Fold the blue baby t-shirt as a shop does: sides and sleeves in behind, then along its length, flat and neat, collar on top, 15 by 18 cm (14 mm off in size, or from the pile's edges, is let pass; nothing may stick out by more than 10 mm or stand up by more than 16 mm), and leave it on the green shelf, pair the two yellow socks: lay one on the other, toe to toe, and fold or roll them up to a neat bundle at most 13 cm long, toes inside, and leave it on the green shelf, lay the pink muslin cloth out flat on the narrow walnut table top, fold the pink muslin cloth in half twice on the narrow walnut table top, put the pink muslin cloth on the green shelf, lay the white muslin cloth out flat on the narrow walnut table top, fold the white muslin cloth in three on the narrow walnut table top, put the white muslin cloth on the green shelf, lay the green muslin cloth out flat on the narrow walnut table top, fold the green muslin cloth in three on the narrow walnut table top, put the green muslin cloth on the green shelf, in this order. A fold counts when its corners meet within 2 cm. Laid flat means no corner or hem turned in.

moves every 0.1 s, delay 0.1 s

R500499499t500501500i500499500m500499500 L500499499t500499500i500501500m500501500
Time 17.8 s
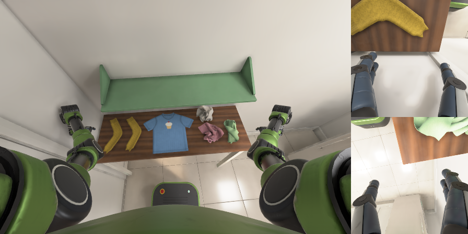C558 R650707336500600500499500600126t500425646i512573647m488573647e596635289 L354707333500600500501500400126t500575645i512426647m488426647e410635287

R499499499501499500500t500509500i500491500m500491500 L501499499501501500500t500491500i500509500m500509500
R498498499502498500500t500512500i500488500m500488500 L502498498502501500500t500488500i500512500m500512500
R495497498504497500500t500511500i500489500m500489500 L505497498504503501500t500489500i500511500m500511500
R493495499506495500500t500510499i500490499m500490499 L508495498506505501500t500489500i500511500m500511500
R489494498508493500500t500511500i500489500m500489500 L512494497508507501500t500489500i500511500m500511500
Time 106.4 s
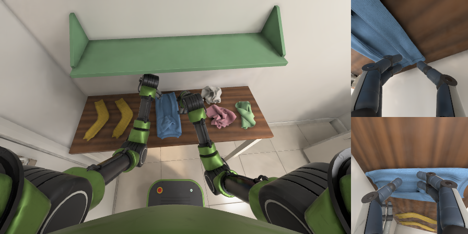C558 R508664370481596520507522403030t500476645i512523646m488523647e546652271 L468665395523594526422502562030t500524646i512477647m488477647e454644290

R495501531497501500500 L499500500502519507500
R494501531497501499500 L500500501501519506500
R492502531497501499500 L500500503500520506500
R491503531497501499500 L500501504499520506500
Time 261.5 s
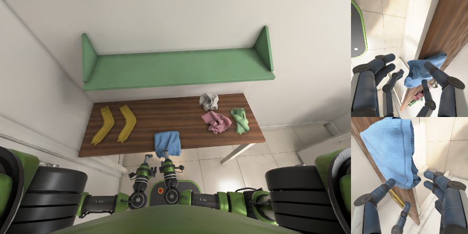C558 R487698301474568568498570429059t500461645i512537647m488537646e585653246 L469698295515578560483442580059t500539646i512463647m488463647e384632246

R518503476500503497500 L508504498503498505500
R522504483500503496500 L510505498504498505500
R524505490500503496500 L513506498506498506500
R526506496500503496500 L515507498507498506500
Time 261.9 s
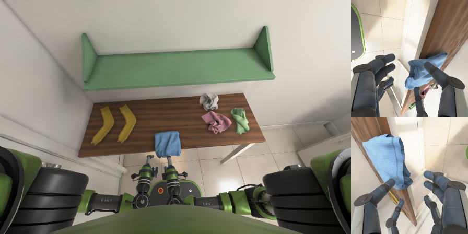C558 R495700294479569569498571429059t500461645i512537647m488537646e589652249 L472700294509576565484437576059t500539646i512463647m488463647e389636251

R527507499501503496500 L516507498508498506500
R526507501501503496500 L516507497507498505500
R524507501 L515506497506498504500
R520506502501502497500 L514505498505498503500
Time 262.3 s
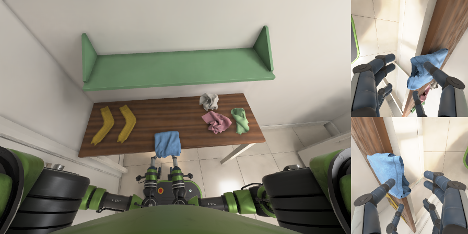C559 R498703287484569571498571430059t500461645i512537647m488537646e589652242 L473703286505572570487431571059t500539646i512463647m488463647e393643247

R516505502 L511504498504498503500
R512503502 L508503499
L505502499
hold
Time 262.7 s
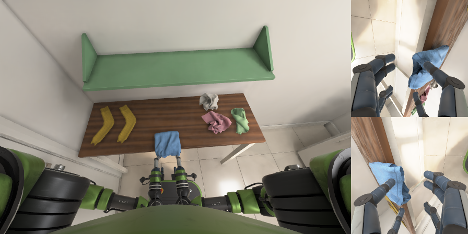C559 R502704288486569571499572430059t500461645i512537647m488537646e591651242 L475704286502569572487428569059t500539646i512463647m488463647e398646247

hold
hold
R501500500t500496500i500504500m500504500 L500500501t500504500i500496500m500496500
R501501502t500487500i500513500m500513500 L500500502501500500500t500512500i500487500m500487500
R501501504501500500500t500480500i500520500m500520500 L499500503t500519500i500480500m500480500
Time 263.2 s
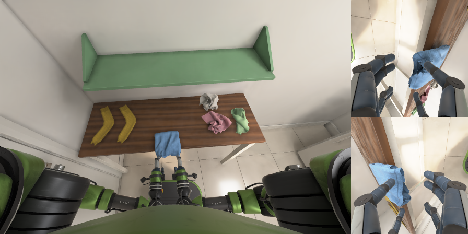C559 R503704288486569571499572430066t500458646i512541647m488541647e591651242 L476704286502569572488428569066t500542646i512459647m488459647e398646247

R501501506t500484500 L499501504
R501501508502500500500m500510500 L498501507502500500500
R502501510502500500500 L498501509
R502501513503500500500 L498501511503500500500t500502500i500499500
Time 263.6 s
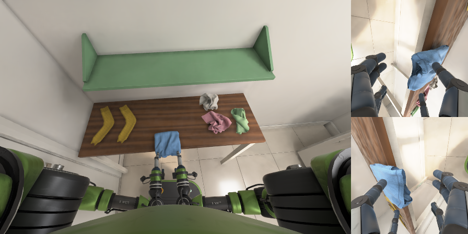C559 R503705290486568572499573431098t500442646i512557647m488557647e591651240 L475704288502568573487427567098t500558646i512443647m488443647e398646245

R501501515504500500500 L499501513504500501500
R500501516506501500500 L500501514506500501500
R499500516507501500500 L501500515507500501500
R499500515508501500500 L501500516507499501500
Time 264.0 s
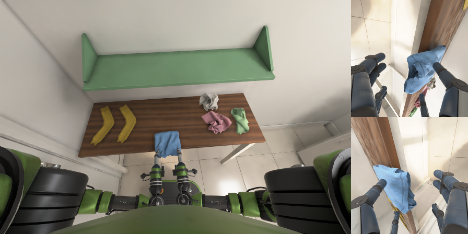C559 R503705295487564576499576435098t500442646i512557647m488558647e590651237 L475705293501564577488424564099t500559646i512442647m488443647e398646240

R498500516507500500500 L501500516507499501500
R498500516506500500500 L501500516506499501500
R499500516505500500500 L500500516506500501500
R499500516 L500500517
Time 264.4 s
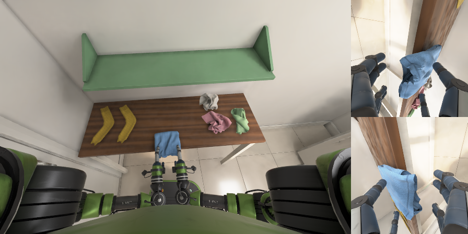C559 R503705301487559580499581441098t500442646i512558647m488558647e588652234 L475705298499558581488419558099t500559646i512442647m488443647e401648235

R499500516 L500500517
R498499517501500500500 L499500517
R499499516 L499500516
R499499516 L498500515
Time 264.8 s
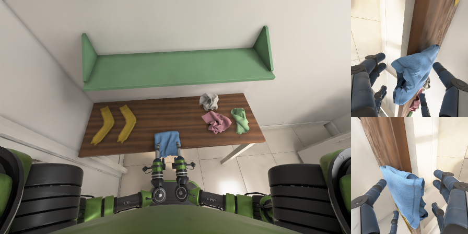C559 R502705306487557581499581442098t500442646i512558647m488558647e585653231 L475705304499557582489418557099t500559646i512442647m488443647e403648228

R499500514 L498499514
R499500512 L498499512
R499500510 L499499510
R500499507 L499500507
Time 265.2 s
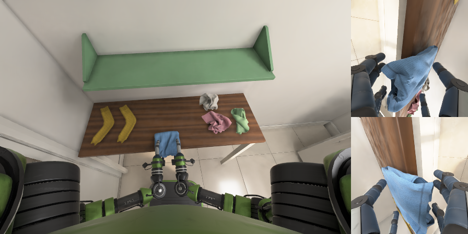C559 R502705310487557581499582442098t500442646i512558647m488558647e583653229 L474705308499557582489418557099t500559646i512442647m488443647e405649224

R500499505 L500500505
hold
hold
hold
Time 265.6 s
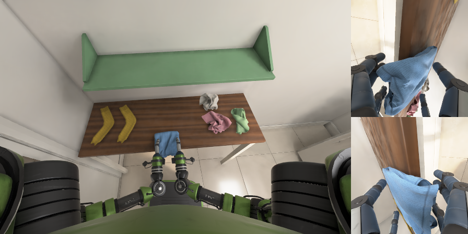C559 R502705312487557581498582442098t500442646i512558647m488558647e583653228 L474705310499557582489418556099t500559646i512442647m488443647e406649223

R500500500
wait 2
R500499500 L500499499
R500498499 L500498499
R500496499 L500496499
R500494498 L500494499
R500492498 L500492498
